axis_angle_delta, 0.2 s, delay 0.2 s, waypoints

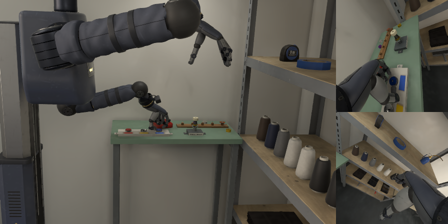R 509 14 379, 0 0 -100, 100 0 0, 96, tips 15 -12 123, 21 106 124, 4 106 125, -13 107 122, -28 104 102. L 369 409 17, 0 0 -100, -79 -62 0, 21, tips 16 -22 106, 17 -72 108, 6 -44 74, -10 -41 66, -22 -39 59. Base. Camera 300 -1188 511, 6 97 -25, 100 -6 4

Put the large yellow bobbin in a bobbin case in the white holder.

right position: 0.0 0.0 0.0
left position: 2.4 0.4 5.2; gripper: 2.1; thumb: 0.0 0.0 0.0; index: 0.0 -0.1 0.0; middle: 0.0 0.0 0.0; ring: 0.0 0.0 0.0; little: 0.1 0.1 0.1
base: 0.1 0.0 0.0
